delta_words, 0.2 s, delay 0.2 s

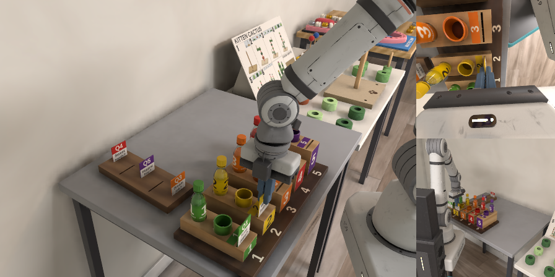R 129 532 598, 0 100 0, 83 0 -55, 2. Base. Camera 1417, 1 54 84, 100 -1 0

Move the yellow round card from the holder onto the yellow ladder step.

R down 6 ccw 2 open 15
